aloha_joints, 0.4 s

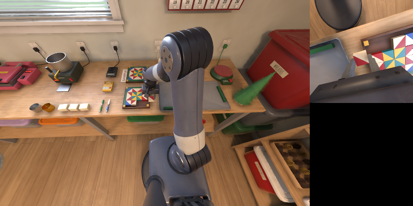R joints -22 36 96 0 47 22, 451 157 74, 1 0 -100, 0 100 0, 39. Torso joints 535. Base. Camera 11 151 687, 54 -3 -84, -5 -100 0
[-0.383, 0.620, 1.682, -0.005, 0.825, 0.389, 0.35, 0.535, 0.000, 0.000, 0.000]

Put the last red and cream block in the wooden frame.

[-0.556, 0.708, 1.565, 0.003, 0.852, 0.557, 0.33, 0.535, 0.000, 0.000, 0.001]
